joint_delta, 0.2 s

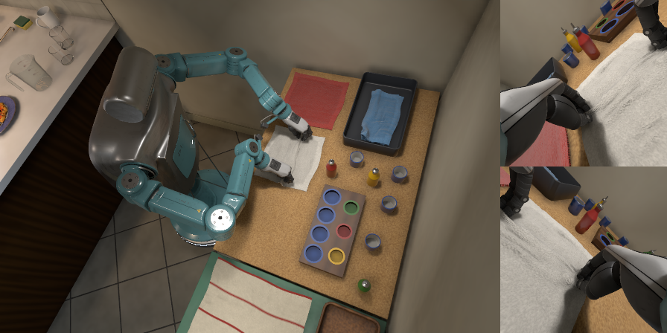R joints 90 25 -95 108 40 -93 105, 534 -89 817, 0 0 -100, 94 -33 0, 0, tips 14 43 121, 21 53 126, 4 56 122. L joints 74 30 -71 96 42 -69 44, 598 90 817, 0 0 -100, -94 34 0, 2, tips 15 -43 124, 21 -59 124, 4 -59 125. Torso joints 213. Base. Camera 683 -605 1984, -22 43 -88, 98 7 -21

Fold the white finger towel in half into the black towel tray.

R499500498498500501499500t505527486i498473487m501494498 L499499499496501501498498t505468481i499522490m500511495 B500500500
